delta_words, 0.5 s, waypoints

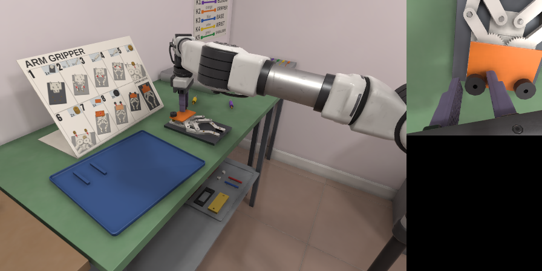R -58 412 859, 0 100 0, -20 0 -98, 32. Base. Camera 467, 2 53 85, 100 -4 0

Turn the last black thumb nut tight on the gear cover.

R left 1 up 1 ccw 64 B500500500
